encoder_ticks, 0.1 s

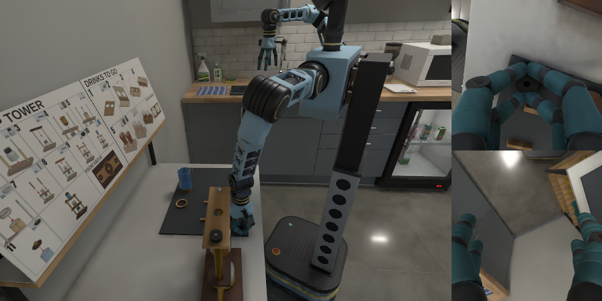R joints 149 43 -121 113 -48 88 147, 378 -160 478, 0 0 -100, 0 100 0, 112, tips 19 -66 131, 19 66 131, -19 66 131, -19 -66 131. L joints -1 101 -72 110 64 -19 -100, 167 488 25, 0 0 -100, 66 75 0, 0, tips 19 7 130, 19 -7 131, -19 -4 130, -19 2 130. Torso joints 783. Base. Camera -142 1022 719, 49 -71 -50, -84 -55 -3
3740,2540,670,3333,1498,3054,3725,112,19,-66,131,19,66,131,-19,66,131,-19,-66,131,2031,3199,1234,3302,2771,1838,910,0,19,7,130,19,-7,131,-19,-4,130,-19,2,130,783,0,0,2048

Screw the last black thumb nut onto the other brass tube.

3740,2541,670,3334,1498,3054,3724,112,19,-66,131,19,66,131,-19,66,131,-19,-66,131,2032,3219,1235,3320,2779,1838,909,0,19,3,129,19,1,127,-19,3,127,-19,-4,127,783,0,0,2048
